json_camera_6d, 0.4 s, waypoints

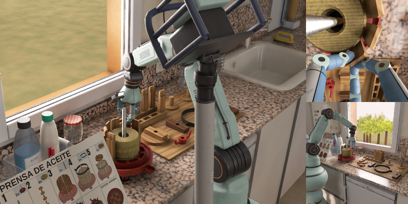R -105 71 1815, -14 90 41, -34 -43 83, 8, tips 0 -14 144, -6 5 140, -14 2 144. Base. Camera 1060, 4 -89 -45
{"arm": {"position": [-0.105, 0.071, 1.815], "rotation": [-0.929, 0.025, -0.369, -0.343, -0.433, 0.833], "gripper": 0.008, "thumb": [0.000, -0.014, 0.144], "index": [-0.006, 0.005, 0.140], "middle": [-0.014, 0.002, 0.144]}, "base": [0.000, 0.000, 0.000]}

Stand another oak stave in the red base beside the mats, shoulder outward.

{"arm": {"position": [-0.105, 0.072, 1.816], "rotation": [-0.957, -0.016, -0.289, -0.252, -0.443, 0.860], "gripper": 0.006, "thumb": [0.000, -0.015, 0.144], "index": [-0.005, 0.005, 0.140], "middle": [-0.014, 0.002, 0.144]}, "base": [0.000, 0.000, 0.000]}
